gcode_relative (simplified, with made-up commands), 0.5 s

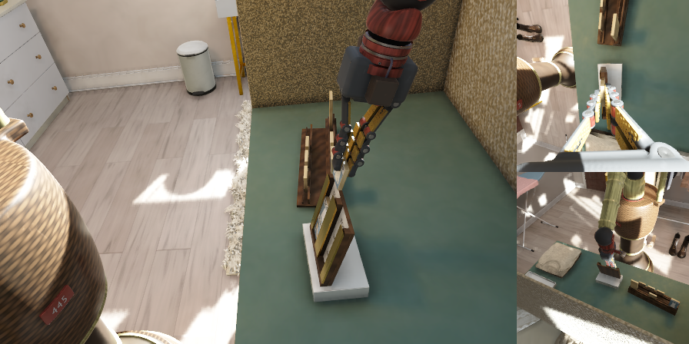R 591 332 228, -23 -11 -97, 88 39 -26, 7. Camera 691 -162 632, -36 68 -64, 92 38 -12

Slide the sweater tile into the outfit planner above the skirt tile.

G91 G1 X-5.3 Y-2.1 Z-27.0 A0.3 B0.2 C-0.2 S0.2
